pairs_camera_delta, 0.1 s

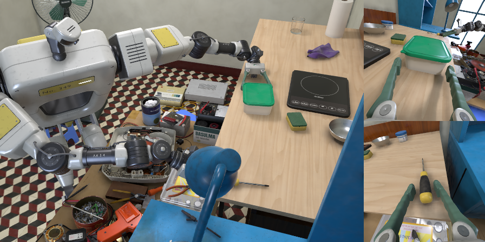R 139 213 1285, 88 42 21, -11 62 -77, 52. L 371 -166 1737, -6 78 -63, -100 -4 5, 124. Camera 988, 0 -78 -62

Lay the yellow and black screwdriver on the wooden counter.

R: position x=+0 y=+0 z=+0 rotation rx=+0.1 ry=+0.0 rz=+0.1 | L: position x=+1 y=-4 z=+3 rotation rx=+0.0 ry=-1.5 rz=-1.3
